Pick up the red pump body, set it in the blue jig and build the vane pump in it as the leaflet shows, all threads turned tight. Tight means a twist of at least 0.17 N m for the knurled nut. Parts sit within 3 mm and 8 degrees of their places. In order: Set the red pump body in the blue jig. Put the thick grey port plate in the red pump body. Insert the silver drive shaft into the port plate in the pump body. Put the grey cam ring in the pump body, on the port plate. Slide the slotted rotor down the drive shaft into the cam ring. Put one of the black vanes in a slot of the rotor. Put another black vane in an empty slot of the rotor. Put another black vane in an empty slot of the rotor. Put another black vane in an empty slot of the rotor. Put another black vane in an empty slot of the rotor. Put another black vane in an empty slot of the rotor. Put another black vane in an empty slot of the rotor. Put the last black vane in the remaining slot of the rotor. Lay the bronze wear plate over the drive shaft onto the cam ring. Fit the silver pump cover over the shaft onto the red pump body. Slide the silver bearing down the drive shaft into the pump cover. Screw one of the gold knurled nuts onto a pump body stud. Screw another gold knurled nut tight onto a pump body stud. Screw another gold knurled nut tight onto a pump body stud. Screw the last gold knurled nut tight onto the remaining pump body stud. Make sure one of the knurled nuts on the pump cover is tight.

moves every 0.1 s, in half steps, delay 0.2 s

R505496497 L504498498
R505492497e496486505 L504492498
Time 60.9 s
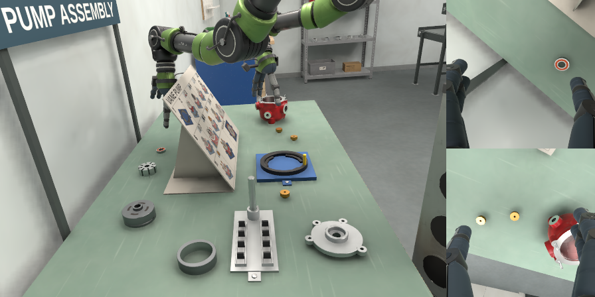C525 R528587534500600500461500592126t500425646i512574647m488574647e586508498 L435587523467588535532545416126t500575645i512426647m488426647e505527452

R505478497e496472505 L503480497e496476505
R505460497e496456505 L501460498e496458505
R505442497e499448502 L503442497e496446505
R505432497e496436505 L504430498e496442505
R505432497e495432506 L504432498e496440505
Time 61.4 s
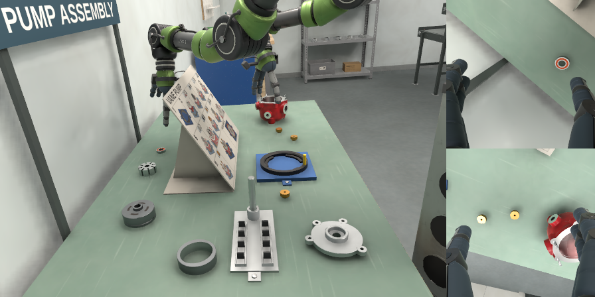C525 R527583534500600500461500592126t500425646i512574647m488574647e586504498 L435583523467588535532545416126t500575645i512426647m488426647e505522452

R505434497e493428508 L504434498e496438505
R505444497e497436503 L504444498e496436505
R505456497e495436506 L503456500e496442505
Re495456506
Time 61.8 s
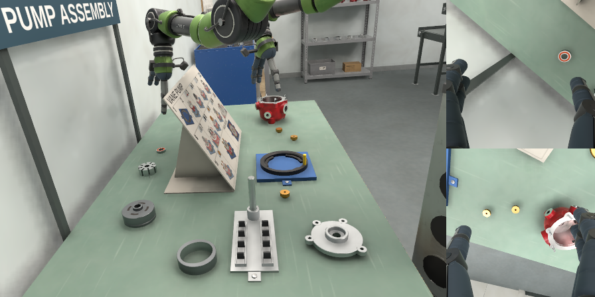C525 R528573534501600500461501592126t500425646i512574647m488574647e586494498 L435572523467588535532545416126t500575645i512426647m488426647e505513452

hold
hold
hold
L503496497
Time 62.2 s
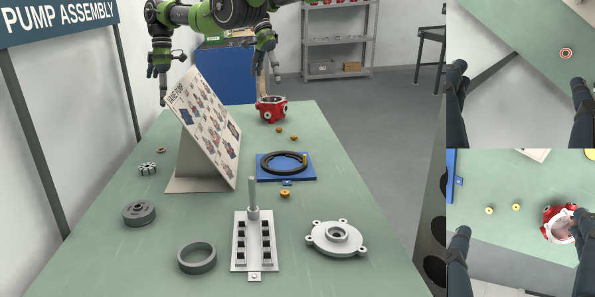C525 R528569534500600500461501592126t500425646i512574647m488574647e586489498 L435568523467588535532545416126t500575645i512426647m488426647e505508453

hold
hold
R510502498502486501500 L496492483498504499500
R516510503502468501500 L486486464495508496500
R527518508503444503500 L470478434491514495500
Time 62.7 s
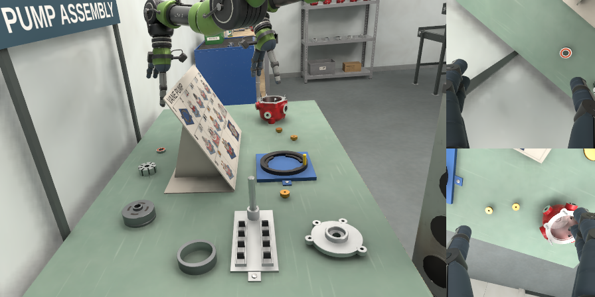C525 R528569534500600500459500591126t500425646i512574647m488574647e586490498 L435568522468588535531545416126t500575645i512426647m488426647e505509452

R535524512502424504500 L458470405487520494500
R542530513500412503500 L449468379485526495500
R544530514499406502500 L448468362483528498500
R546528514498404499500 L451472352482528503500
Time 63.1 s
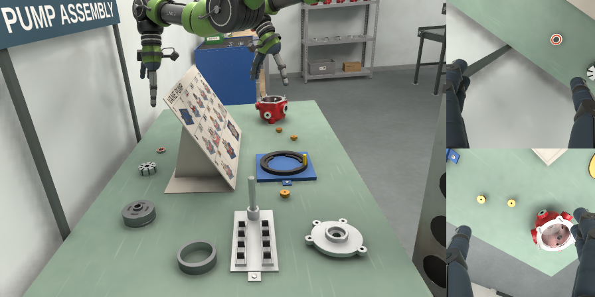C525 R532573537498600500428498570126t500425646i512574647m488574647e585489498 L429564509474591532524539411126t500575645i512426647m488426647e502510447

R548526512498402499500 L454472349479528506500
R550524512498402496500 L461474347476526506500
R553522509498402496500 L464472347475522505500
R554518508500402497500 L467470346475518502500
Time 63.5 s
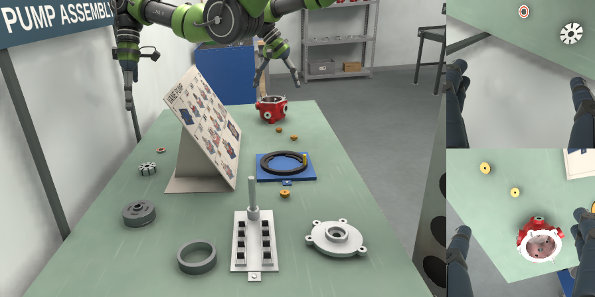C525 R539578540499600498402499521126t500425646i512574647m488574647e588495494 L420560484478594526508529405126t500575645i512426647m488426647e502515436

R557516505500402500500 L468470345475514502500
R560514502502402501500 L473470352474508499500
R562512501502404501500 L476470360474504496500
R564510500502404501500 L481470385478498494500
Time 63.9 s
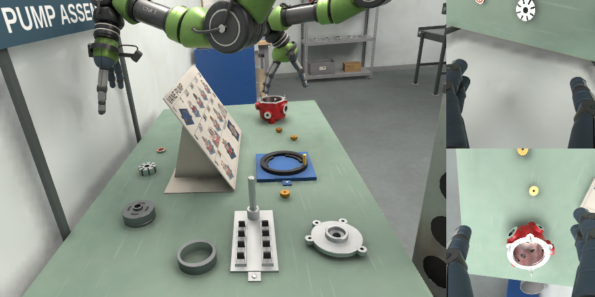C525 R547582541500600497406499465126t500425646i512574647m488574647e599510485 L415556458479597515499515401126t500575645i512426647m488426647e502518428

R564508500502404501500 L485476413483496496500
R565508498502402501500 L491482447
R567508500502402504500 L497490473
R568506498502402504500
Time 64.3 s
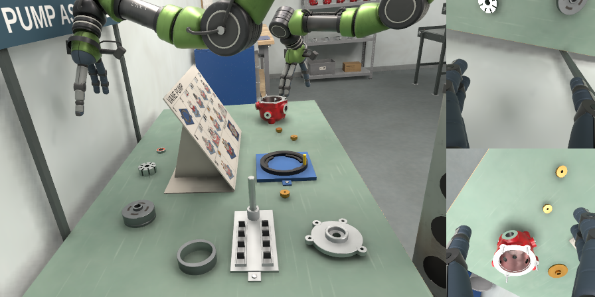C525 R557583541501600497439498420126t500425646i512574647m488574647e614522475 L412552441482598505500505400126t500575645i512426647m488426647e500518424

R568506498503404503500
R566506497503404503500
R565506495504406501500
R556504496504416501500
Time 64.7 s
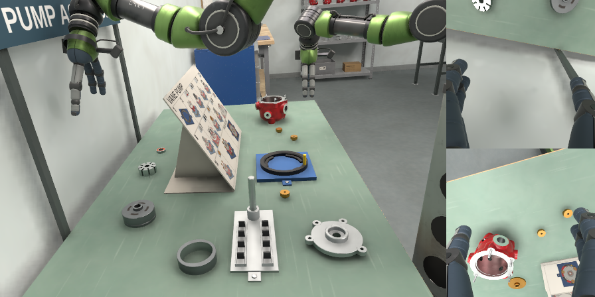C525 R568585541500600498492498400126t500425646i512574647m488574647e630529466 L412551440482598504500504400126t500575645i512426647m488426647e499518424

R548504497504432501500
R533502499504454501500
hold
hold
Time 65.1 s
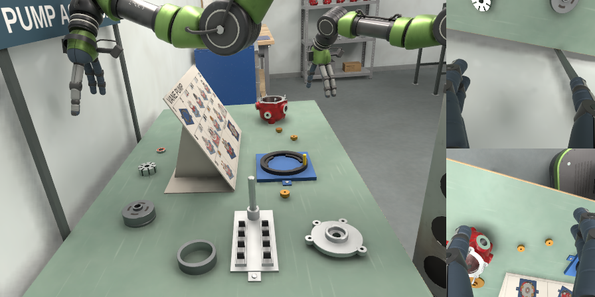C525 R576586541500600500535500406126t500425646i512574647m488574647e639531459 L412551440482598504500504400126t500575645i512426647m488426647e499518424

hold
hold
hold
R504498498
hold
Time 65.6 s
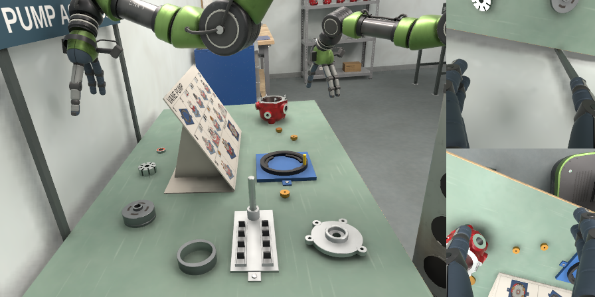C525 R577586541500600500537500407126t500425646i512574647m488574647e639531458 L412551440482598504500504400126t500575645i512426647m488426647e499518424

L505496497
L505494497
L505496497
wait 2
B502497503
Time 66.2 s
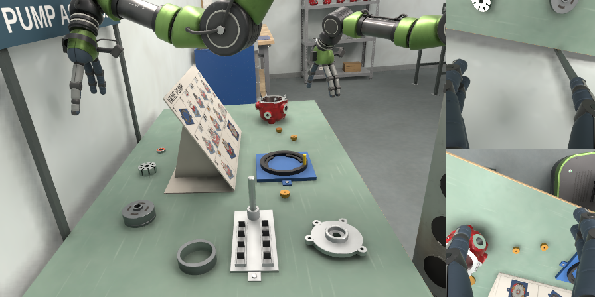C525 R577586541500600500537500407126t500425646i512574647m488574647e639532458 L412551440482598504500504400126t500575645i512426647m488426647e500518424

B506490514
B513480529
B520469543
B527460555
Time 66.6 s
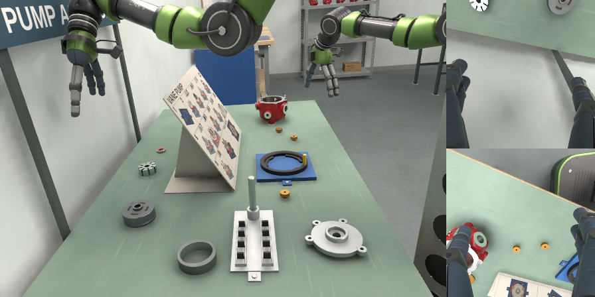C525 R573585543500600501541501409126t500425646i512574647m488574647e640532464 L413552435482598503504504400126t500575645i512426647m488426647e502518424

R508502507499500502500 B532454564
B535450570
B536449573
B536450573
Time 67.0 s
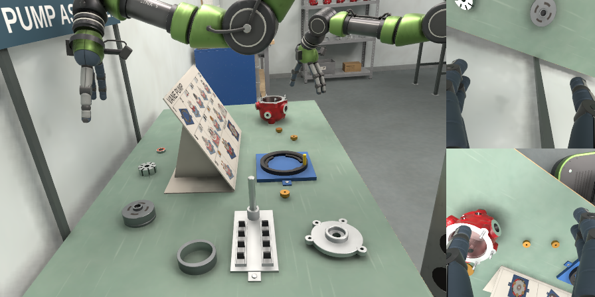C525 R562586556500600500557500418126t500425646i512574647m488574647e641531489 L424551421481598500522504403126t500575645i512426647m488426647e512518425

B534453569
B530457562
B524464551
B518473538
